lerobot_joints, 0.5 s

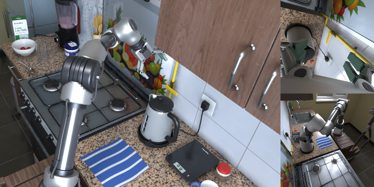R joints -41 28 76 -39 69 149, 895 202 338, 52 -33 -79, 83 0 56, 112. Camera 82 -618 1088, 52 58 -62, 79 -60 11
{"j1.pos": -40.6, "j2.pos": 27.8, "j3.pos": 75.8, "j4.pos": -39.3, "j5.pos": 68.6, "j6.pos": 149.1, "grip.pos": 100}

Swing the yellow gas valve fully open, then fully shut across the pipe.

{"done": true}
